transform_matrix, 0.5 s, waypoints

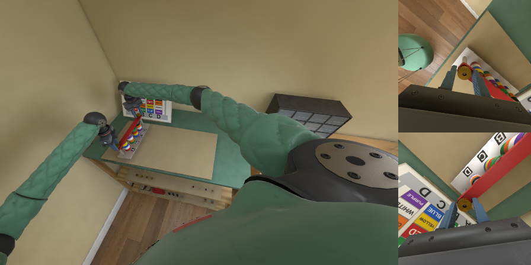R 983 -13 959, 0 -1 -100, -32 95 -1, 37. L 766 167 959, 0 0 -100, 97 -23 0, 37. Base. Camera 136 -36 1618, 56 -32 -77, -50 -87 1
right matrix: -0.949 -0.315 0.000 0.983 -0.315 0.949 -0.006 -0.013 0.002 -0.005 -1.000 0.959; gripper: 0.037
left matrix: 0.230 0.973 -0.001 0.766 0.973 -0.230 0.001 0.167 0.000 -0.002 -1.000 0.959; gripper: 0.037
base: 0.000 0.000 0.000

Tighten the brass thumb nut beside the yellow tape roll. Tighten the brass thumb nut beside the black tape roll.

right matrix: -0.949 -0.315 0.004 0.982 -0.315 0.949 0.001 -0.012 -0.004 0.000 -1.000 0.959; gripper: 0.017
left matrix: 0.230 0.973 -0.001 0.766 0.973 -0.230 -0.001 0.165 -0.001 -0.001 -1.000 0.959; gripper: 0.017
